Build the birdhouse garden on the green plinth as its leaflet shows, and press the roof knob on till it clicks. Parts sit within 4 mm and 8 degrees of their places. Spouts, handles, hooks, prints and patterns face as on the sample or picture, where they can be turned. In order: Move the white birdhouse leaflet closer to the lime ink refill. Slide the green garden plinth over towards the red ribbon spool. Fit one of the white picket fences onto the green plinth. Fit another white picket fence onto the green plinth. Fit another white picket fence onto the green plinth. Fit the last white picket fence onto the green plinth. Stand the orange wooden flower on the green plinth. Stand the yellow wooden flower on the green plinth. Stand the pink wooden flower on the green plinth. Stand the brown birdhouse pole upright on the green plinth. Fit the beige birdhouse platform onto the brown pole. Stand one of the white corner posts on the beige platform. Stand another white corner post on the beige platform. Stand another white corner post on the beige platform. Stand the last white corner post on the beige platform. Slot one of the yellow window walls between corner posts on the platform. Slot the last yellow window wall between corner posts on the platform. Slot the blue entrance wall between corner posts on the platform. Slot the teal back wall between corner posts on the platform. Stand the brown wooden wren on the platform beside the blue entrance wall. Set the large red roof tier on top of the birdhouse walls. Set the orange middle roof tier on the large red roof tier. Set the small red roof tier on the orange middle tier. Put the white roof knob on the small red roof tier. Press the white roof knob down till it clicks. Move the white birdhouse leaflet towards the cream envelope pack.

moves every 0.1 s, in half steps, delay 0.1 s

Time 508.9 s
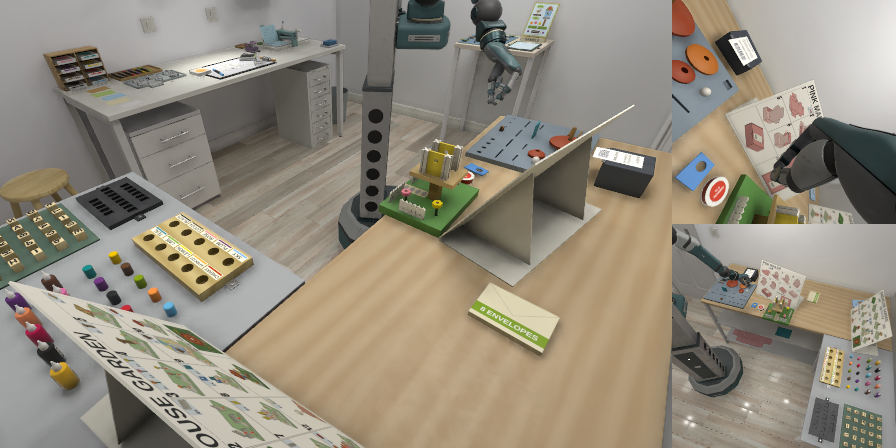C538 R601582488466588467562495422000t515541624i517552625m507544568e591465578

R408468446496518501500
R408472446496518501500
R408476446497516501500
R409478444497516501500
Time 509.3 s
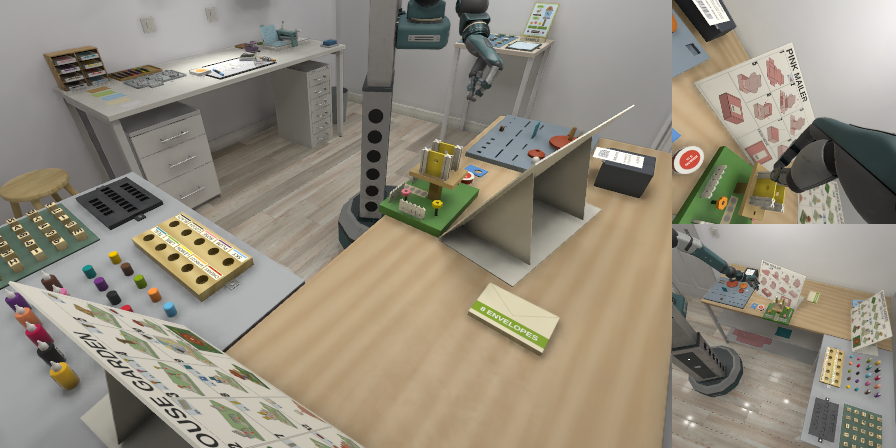C538 R582576477462587470551493415000t515541624i517552625m507544568e584466576

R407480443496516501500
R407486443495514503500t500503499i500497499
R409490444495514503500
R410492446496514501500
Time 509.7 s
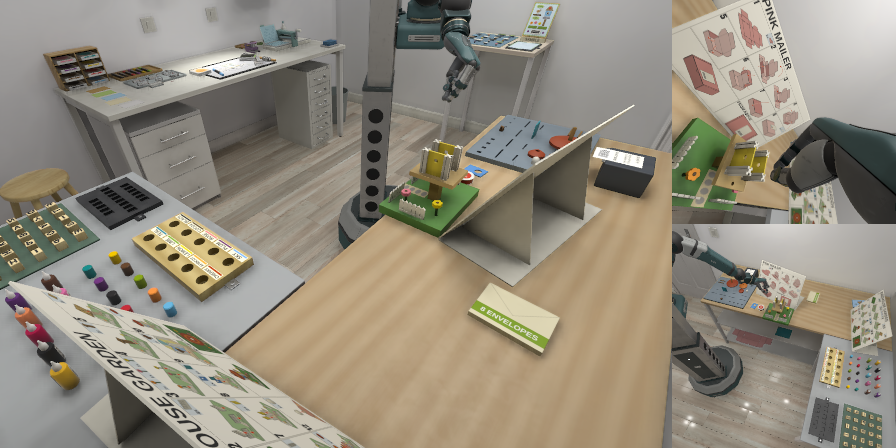C538 R563572464458586472542491410000t515541624i516552625m507544568e577471571

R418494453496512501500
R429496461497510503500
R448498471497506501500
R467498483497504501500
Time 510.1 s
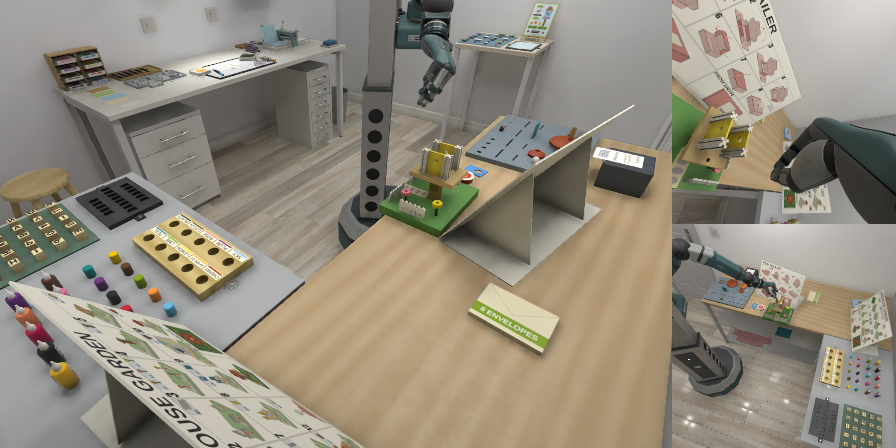C538 R548571456455586474535490407000t515541624i516552625m507544568e572477567

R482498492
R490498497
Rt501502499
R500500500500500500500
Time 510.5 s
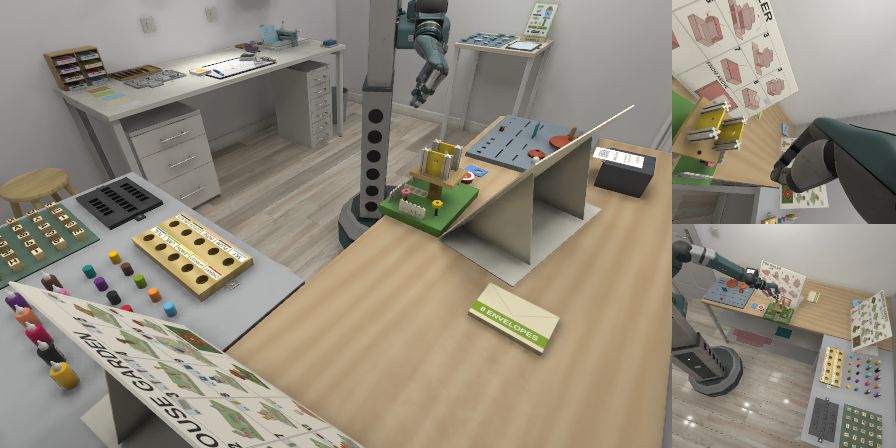C538 R546571455455585473534489407000t515541624i517552625m507544568e571478566

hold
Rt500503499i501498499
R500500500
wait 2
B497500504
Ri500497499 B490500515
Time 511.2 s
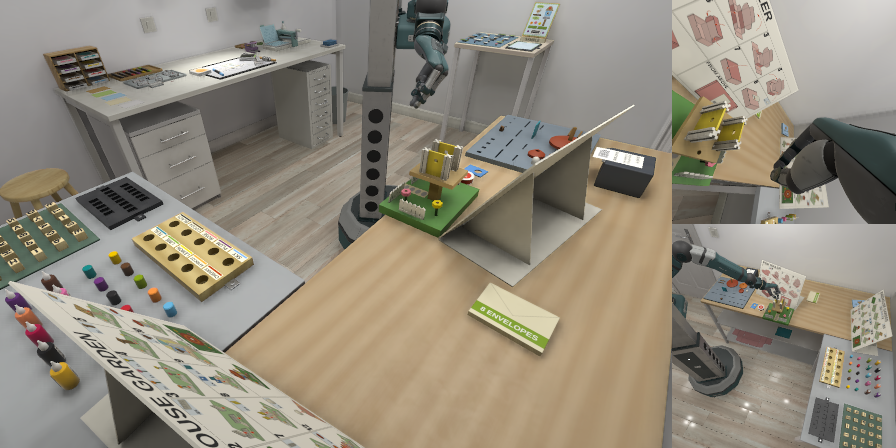C538 R546571454455585473535489407000t515541624i517553625m507544568e571478566

B480500529
R497500501 B470499541
R497500501 B461499549
R500500500 B456499557
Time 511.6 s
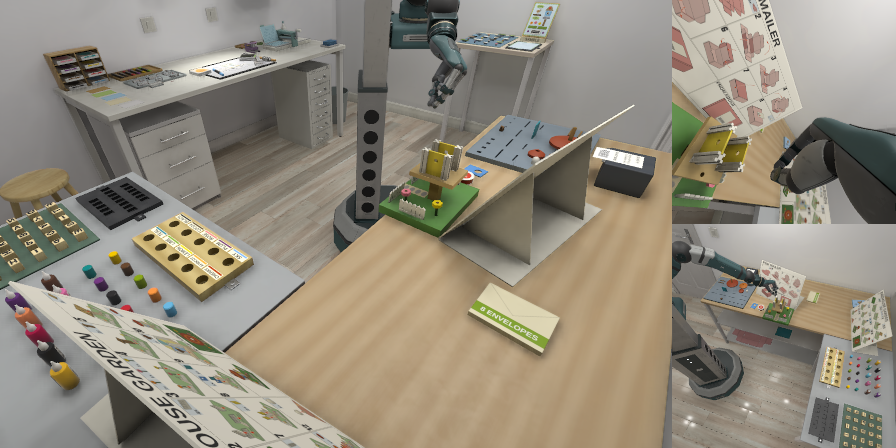C538 R559571454459585467547489412000t515541624i517553625m507544568e568478568

B453498564
R503500499 B453498567
B456498564
B462499556
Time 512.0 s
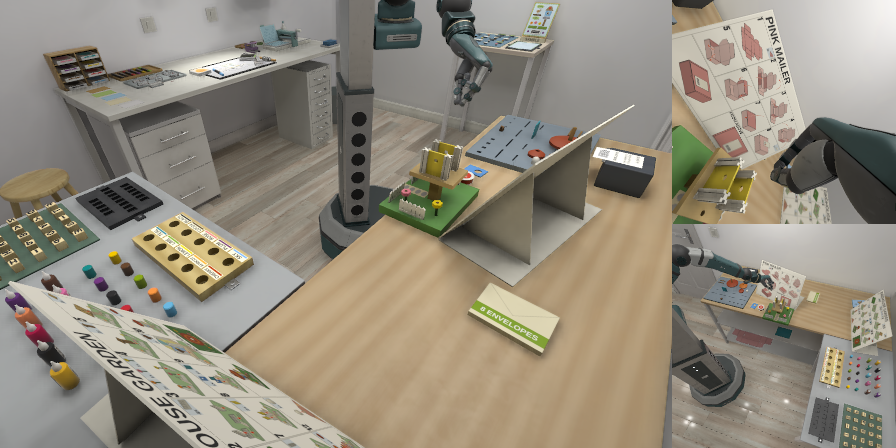C538 R576571457466585460564489424000t515541624i517553625m507544568e562478570

B469500545
R502500501 B478500531
R500500500 B489501518
R500498500 B493501508
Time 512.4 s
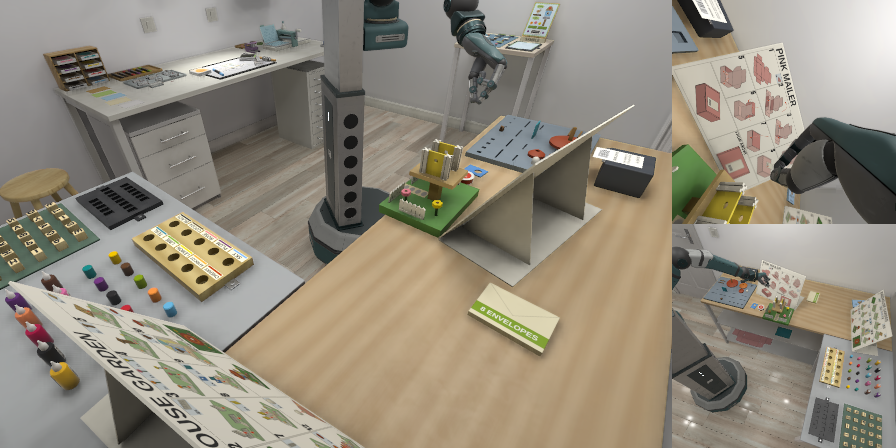C538 R582571459471585457571489430000t515541624i517553625m507544568e558478571

R503500500 B485501507
B470500511
B455500514
B445500514
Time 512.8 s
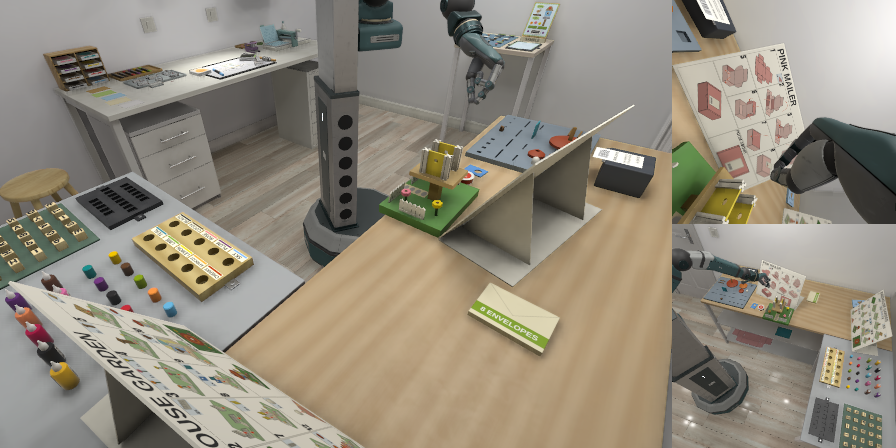C538 R577571458472585456573489432000t515541624i517553625m507544568e549478568

B441500515
B444500517
B451500515
B461500512
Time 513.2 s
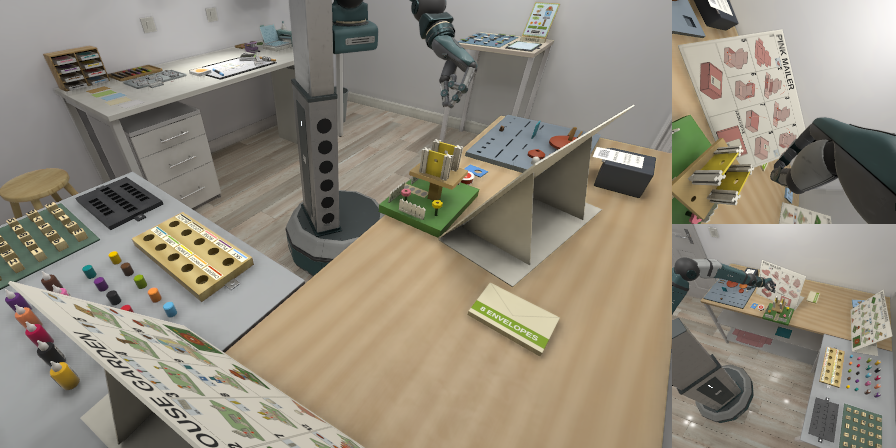C538 R561571453474585455576489435000t515541624i517553625m507544568e529478562

B475500508
hold
hold
hold
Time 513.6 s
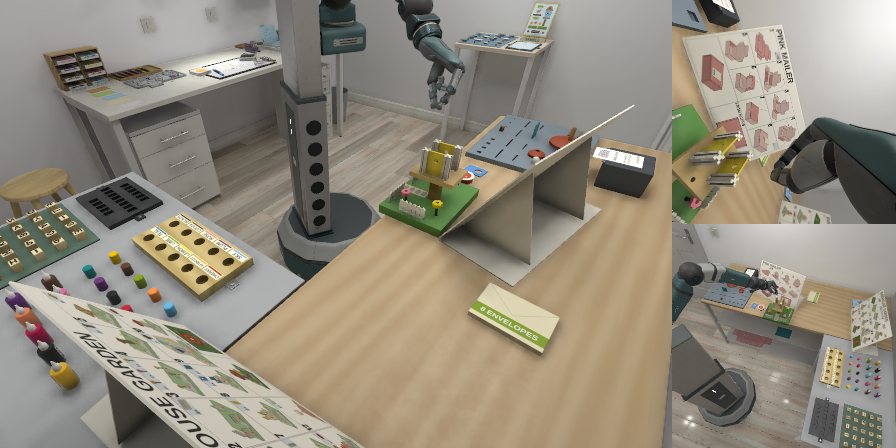C538 R558571452474585454576489436000t515541624i517553625m507544568e524478561

hold
hold
hold
hold
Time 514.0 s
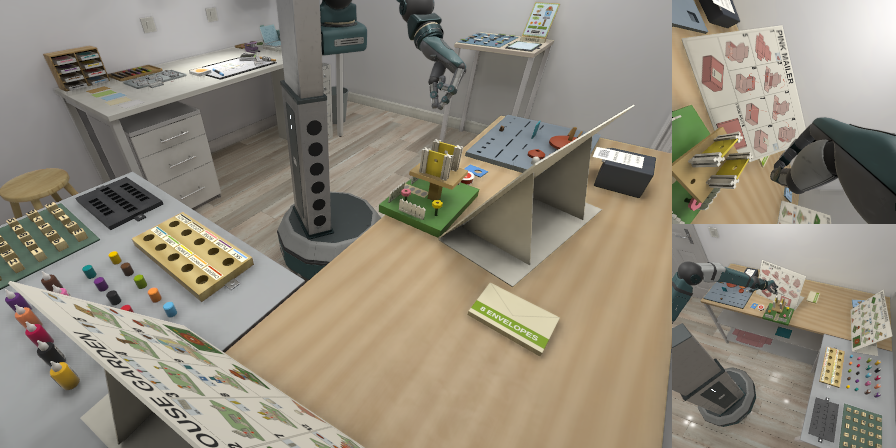C538 R558571452474585454576489436000t515541624i517553625m507544568e524478561

R501506504497496503500
R501514507493492507500
R505522512487488509500
R508528515482484513500
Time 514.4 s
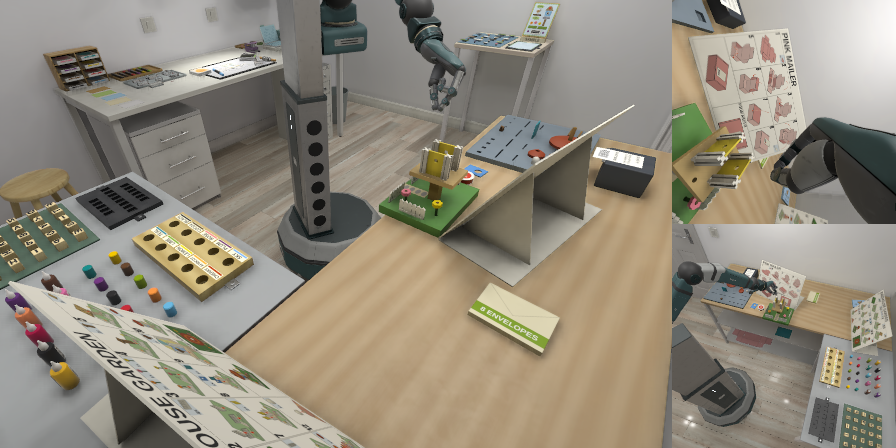C538 R559574453473581449580489441000t515541624i517553625m507544568e525478561

R508532517479482516500
R506536519478482517500
R508540520478482517500
R509542519477482519500
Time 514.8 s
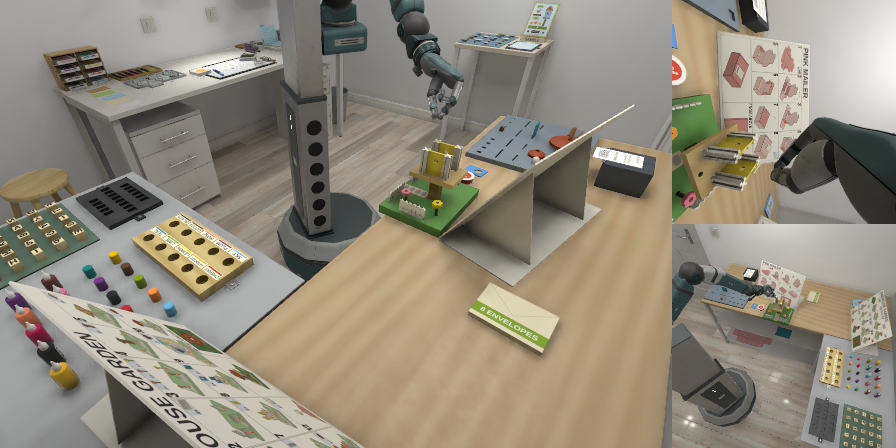C538 R560581456472569433588491454000t515541624i517553625m507544568e527481559

R509544519478484517500
R508542517479486516500
R505536512485490511500
R503530506493494507500
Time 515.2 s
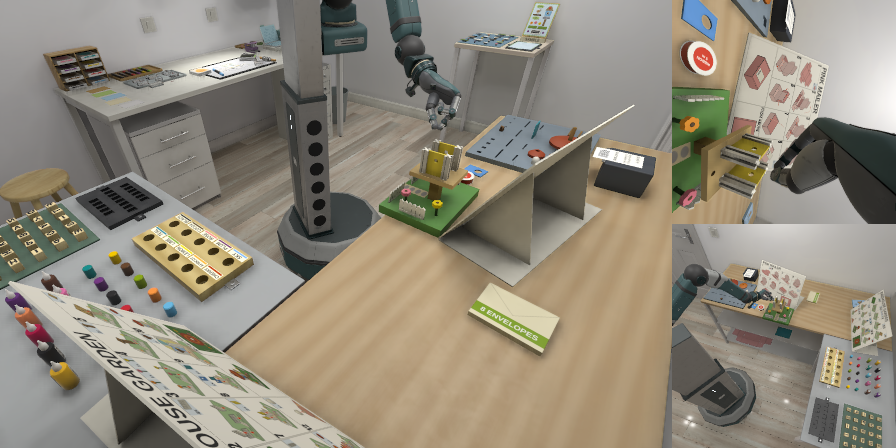C538 R562589459472555421593496464000t515541624i517553625m507544568e529486556

R500518503497498503500
R501510501499498501500
R501504501
hold
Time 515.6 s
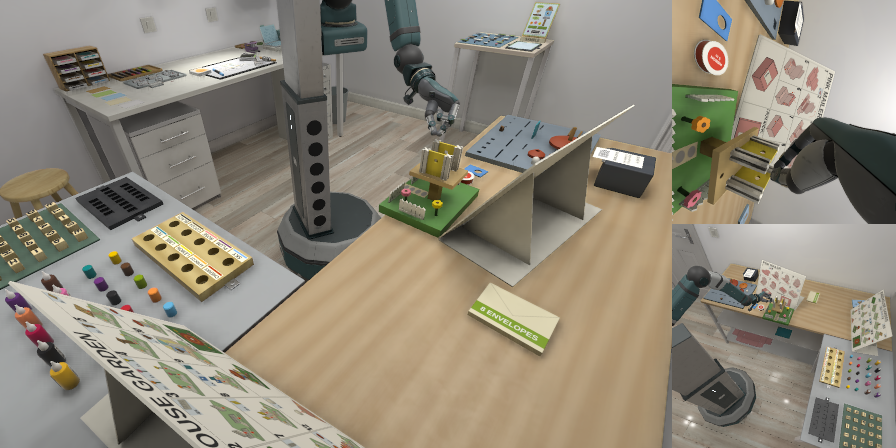C538 R562592459472553420594497465000t515541624i517553625m507544568e530488555

hold
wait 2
R510488505506502495500t501500500i500499500m500500501
R521480511512504489500t500488502i499512502m500499503
R530480518518506484500t500475501i498525501m500499505
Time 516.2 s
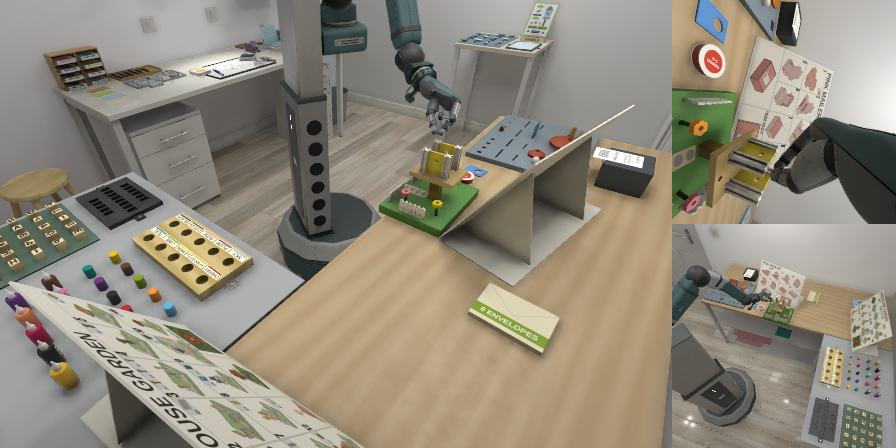C538 R564590460473558423593495464000t515539624i516555626m507544569e530486557

R537486520522508480500t500472501i499528500m500500505
R543490523526510479500t500480499m500500502
R546494526528510477500m500500502
R547496528529512479500
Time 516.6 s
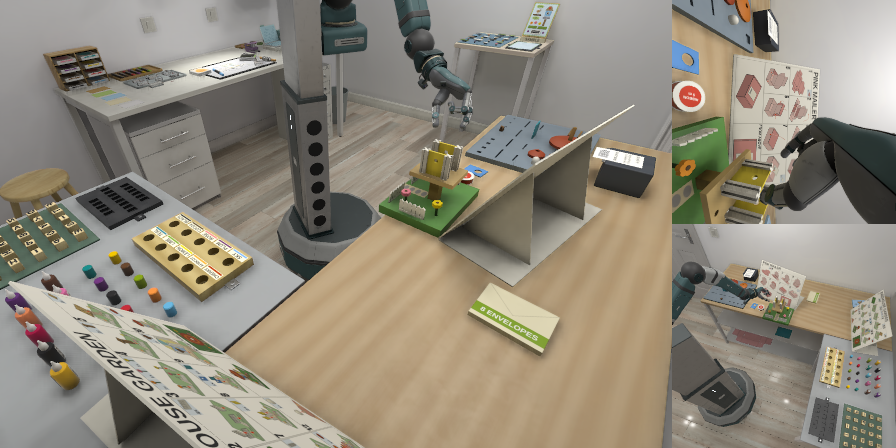C538 R573588466479574436589488456036t515512625i515582626m507543573e532482560

R548498526529512479500
R551500526528514480500
R550504528528514480500
R551508529529516481500
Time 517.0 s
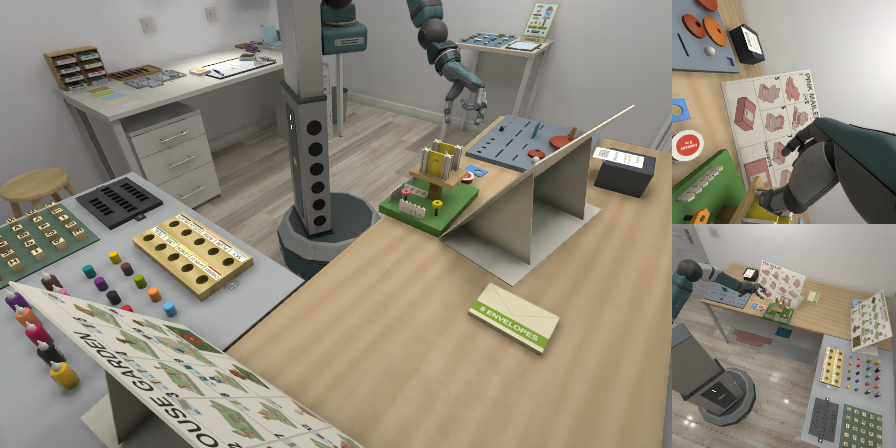C538 R583589472485588455582485445037t515511624i515582626m507543574e536482563

R550514531529516481500
R550518531529518484500
R550524531529518484500
R550528531528518486500
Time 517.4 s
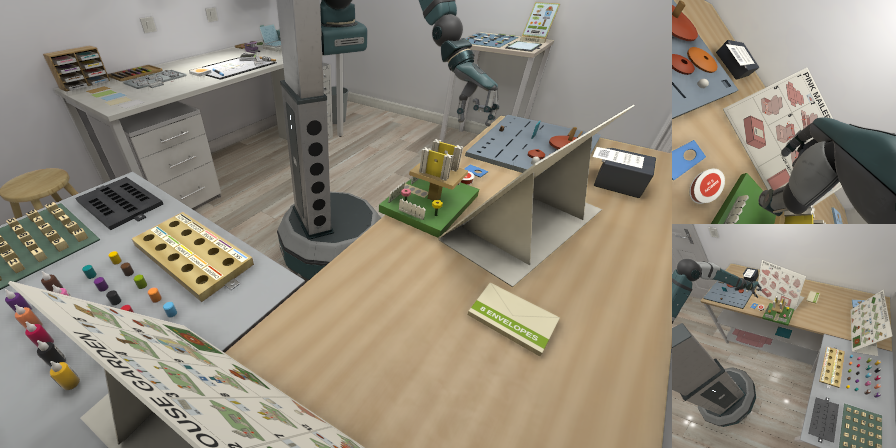C538 R593593479492597477572489432037t515511624i515582626m507543574e540484563

R548528529526520487500
R544528527525518488500
R537524526522516491500
R526518520514512495500
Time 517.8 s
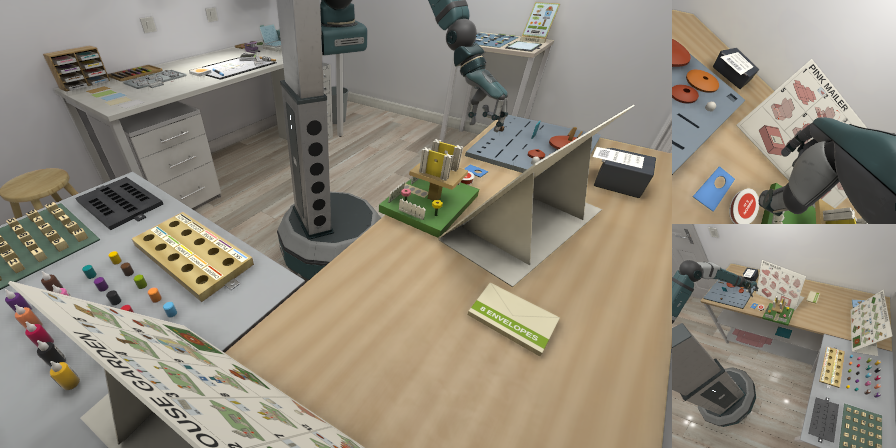C538 R603599485498600495562497421037t515511624i515582626m507543574e545489563

R516510512509508498500
R510506508504504499500
R506504503501502499500
hold
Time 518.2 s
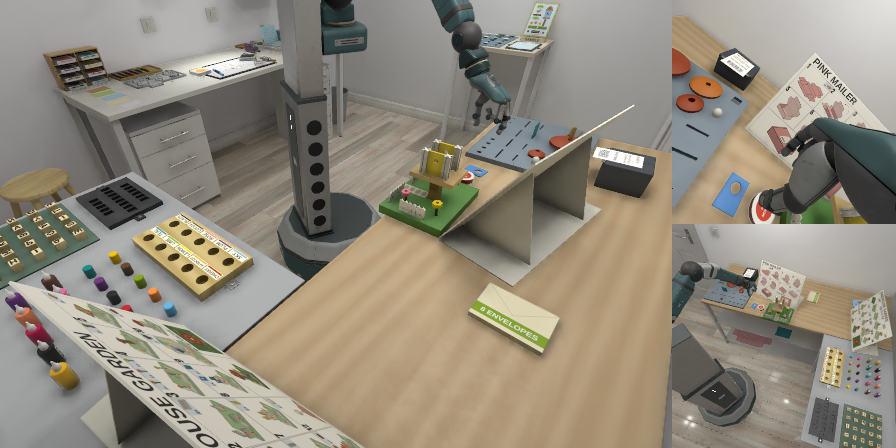C538 R605601487500600500559500419037t515511624i515582626m507543574e546491563

hold
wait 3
R500520503500496503500t500491500i500509500
R501544507498494504500
R502570509497490506500t500493500
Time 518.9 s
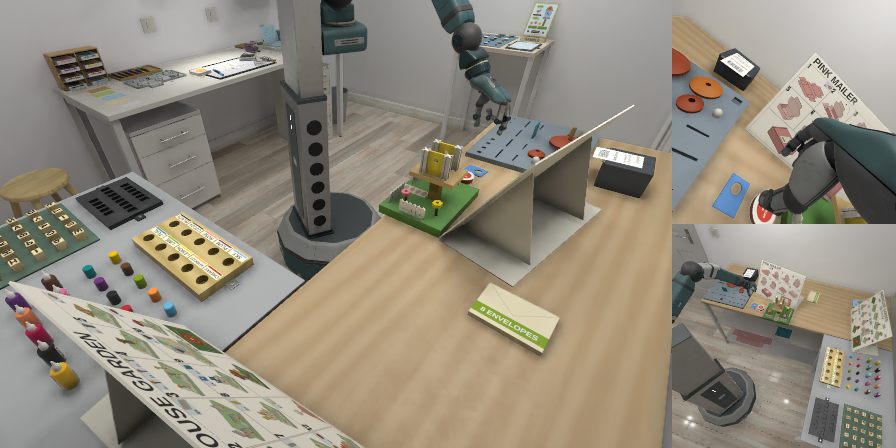C538 R605604488499600499560500420043t515507624i515587626m507543574e547493562

R501584510494488505500
R501588510494488505500
R500580508496490504500
R501560504497494503500
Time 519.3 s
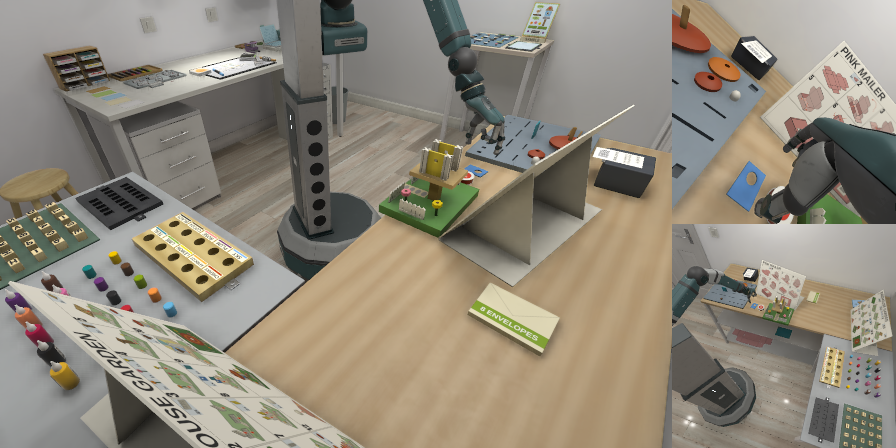C538 R605621489495600496566500425050t515502624i515591626m507543574e551505559

R500538503
R500520500
R500510500
R500504500
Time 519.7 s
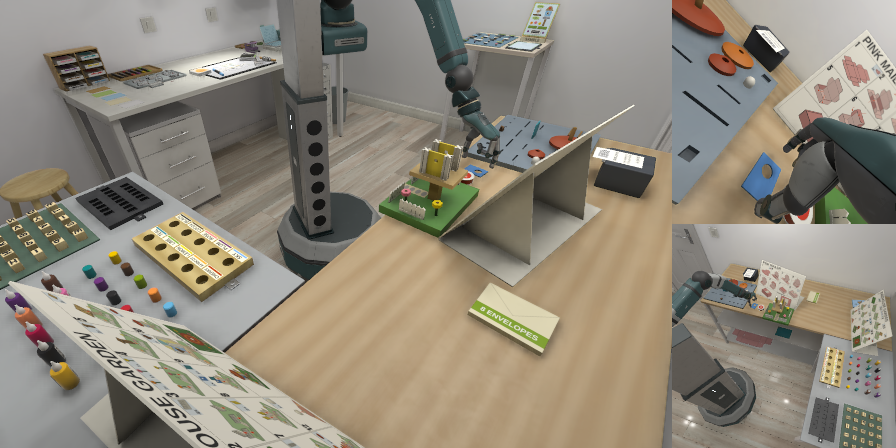C538 R605628490494600495567500426050t515502624i515591626m507543574e552509558

hold
hold
hold
hold
R500516500
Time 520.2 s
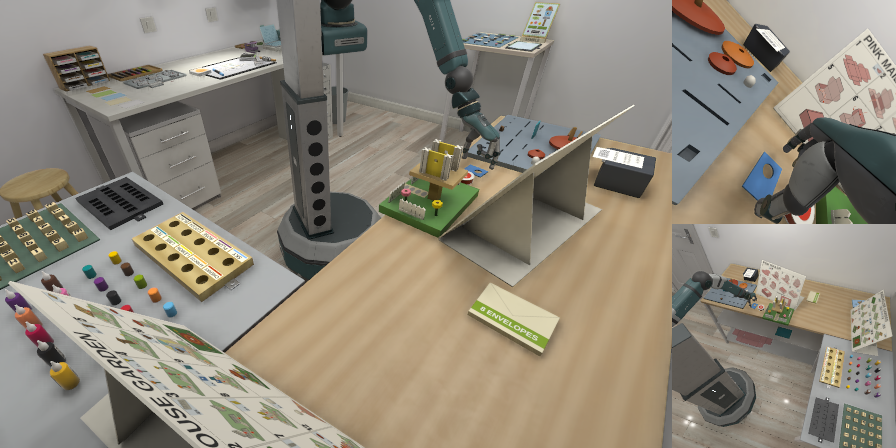C538 R605629490494600495567500426050t515502624i515591626m507543574e552509558

R500530500
R500534500
R501526499
R500514500
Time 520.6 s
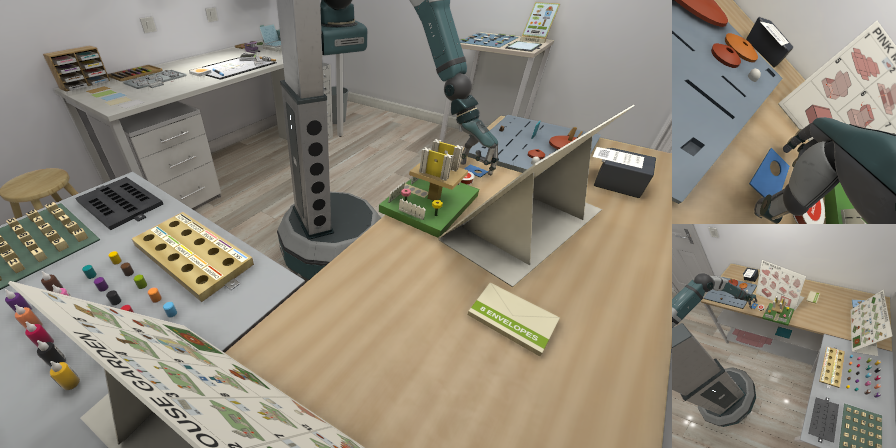C538 R605635490494600495567500426050t515502624i515591626m507543574e552515557

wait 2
Rt500506500i500497499
hold
Ri500495500
Rt500506500i500493500
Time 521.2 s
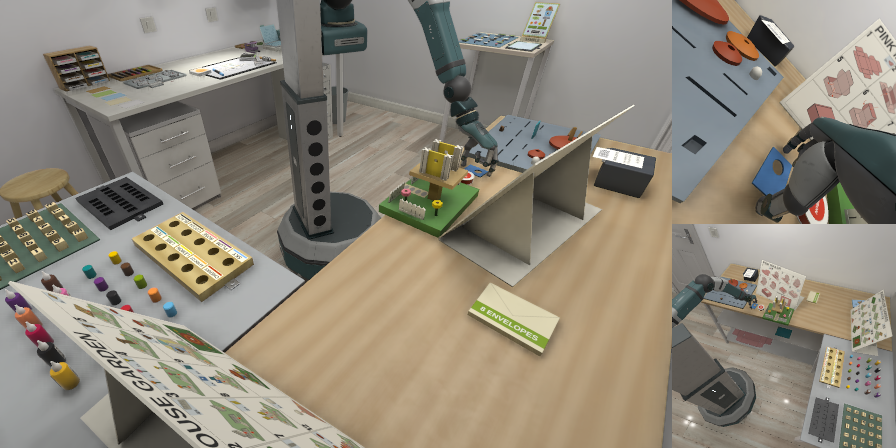C538 R605635490494600495567500426046t515505624i515588625m507543574e552515557

Rt500506500i500493500
Ri500494500
R499504501t500505500i500494500
Rt500505500i500494500
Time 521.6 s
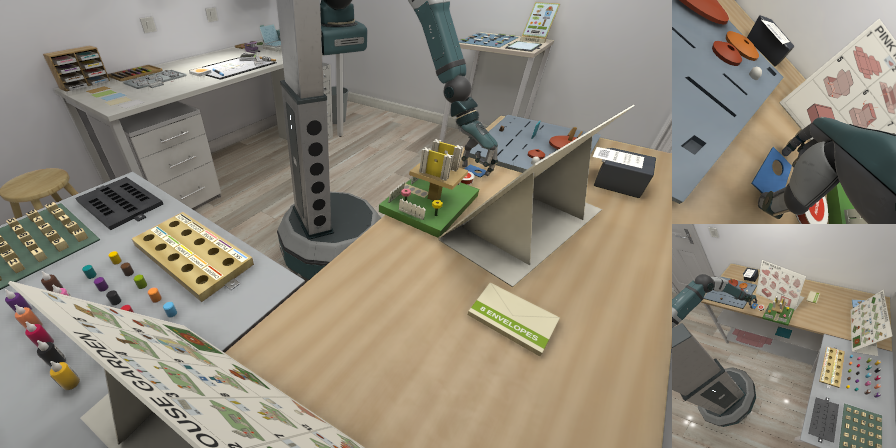C538 R605635490494600495567500426039t515509624i515583625m507543574e552515557

hold
Ri500495500
Rt501502500i501497500m500500499
Rt501503500i501496500m500500497
Rt501504500
Ri500496500m500500497
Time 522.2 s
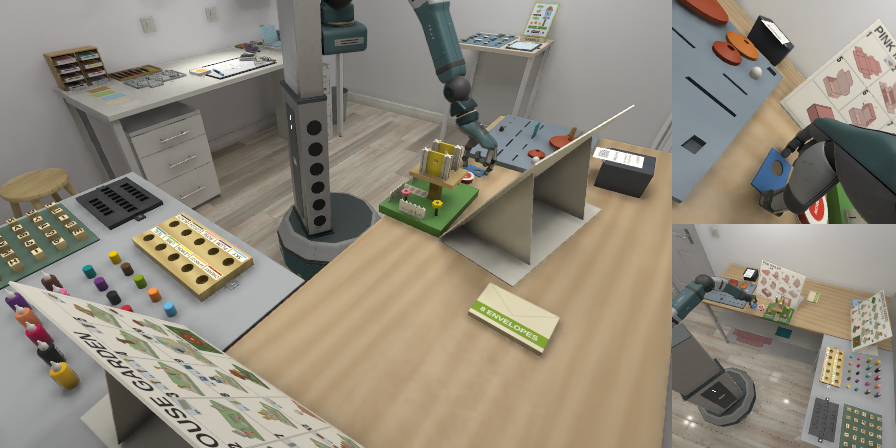C538 R605635490495600495567500426035t515511624i515580625m507543572e552515557

Rm500500497
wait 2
R498504504496492504500
R497504508493484507500
R495504513490478512500t500504500i501496500m500500499
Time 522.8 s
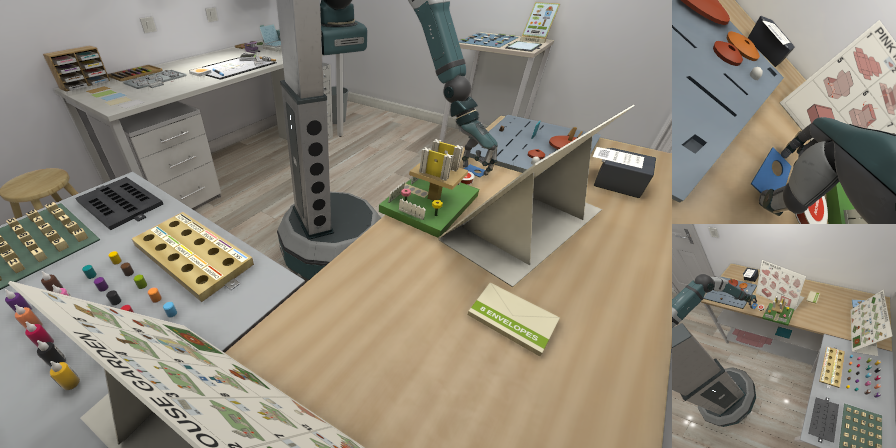C538 R605635490493599492570499429034t515512624i515579625m507543569e553514557

R494506517485474513500
R492506518482472513500
R491506519481470515500
R491506519481470515500t500503500i500496500
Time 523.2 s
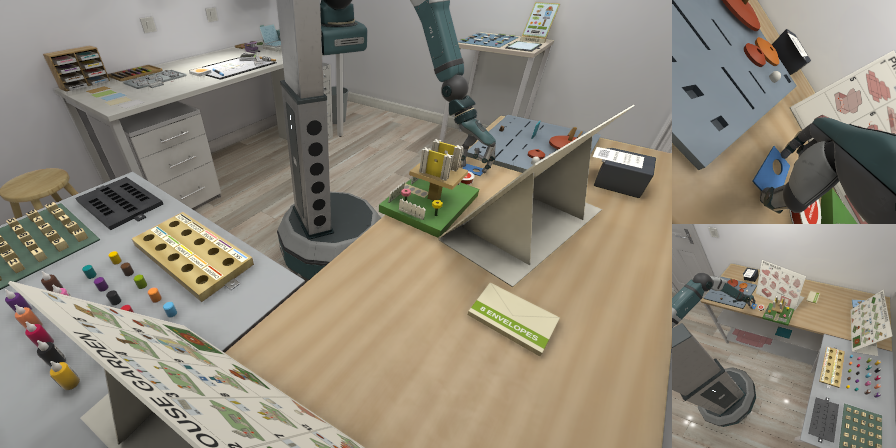C538 R604635492487597479582499443031t515515624i515577625m507543568e553512558

R491508519480472513500
R491508519478472512500
R491508519475472512500t501503500i501495500
R492508518474474510500
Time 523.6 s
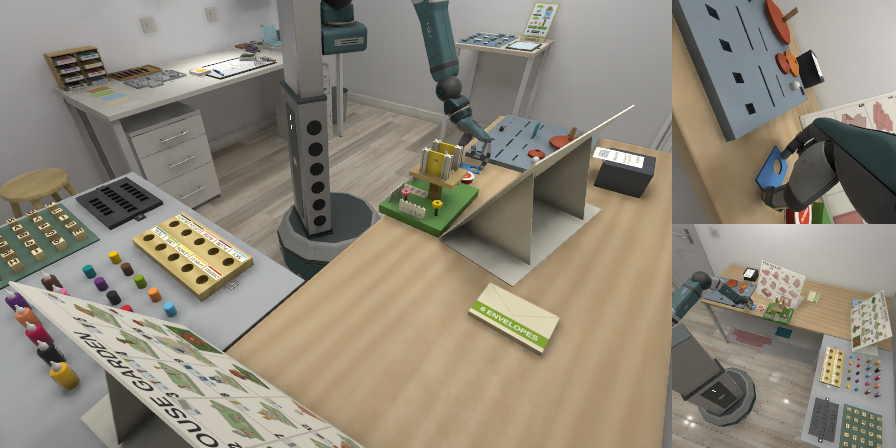C538 R602635495485591461592499461029t515516624i514577625m507543568e554510559

R492508518474474510500
R492508518473476509500
R491508517471478507500
R489508515471480507500
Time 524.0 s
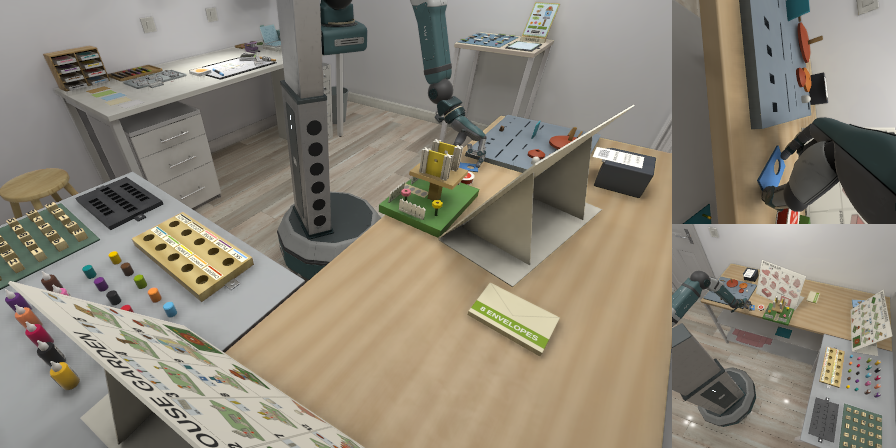C538 R601635498488580441598499478029t514516624i515576625m507543568e555511560

R492508512474482507500
R495508510480486505500
R495508507484492504500
R497506506491496502500
